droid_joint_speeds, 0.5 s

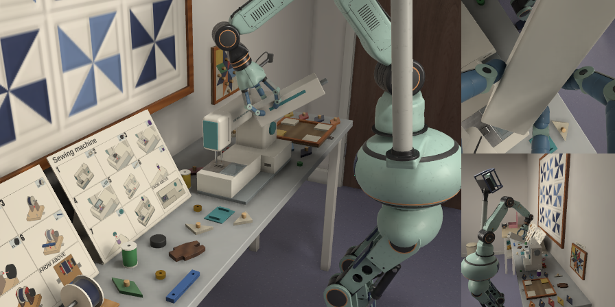R joints -33 24 97 -5 84 -84, 315 198 281, -42 -30 -86, -50 86 -6, 47, tips 0 -41 147, 22 16 144, -21 16 144. Torso joints 285. Base. Camera -307 1695 817, 41 -82 -39, -89 -45 0

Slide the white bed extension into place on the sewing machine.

[-0.30, 0.16, 0.13, -0.07, -0.41, -0.51, 0.78, 0.000, 0.000, 0.000, 0.000, 0.000, 0.000, 0.000, 0.000, 0.000, 0.000, 0.000, 0.000, 0.000]
